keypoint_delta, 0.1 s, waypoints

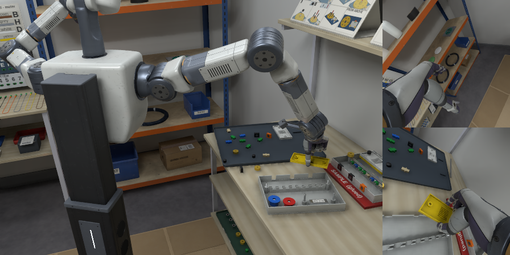R 402 711 1138, 2 100 0, 45 -1 89, 34, tips 15 13 124, 15 80 125, 6 45 63, -10 42 57, -22 42 51. L -487 350 1693, 0 100 0, -26 0 -97, 96, tips 15 12 123, 21 -106 124, 4 -106 125, -13 -107 122, -28 -104 102. Base. Camera 814, -3 44 90, 100 6 0

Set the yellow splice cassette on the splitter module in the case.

R500504401518500508478501490t501520497i502481497m500500500r500501499l501499500 L500500500 B500500500
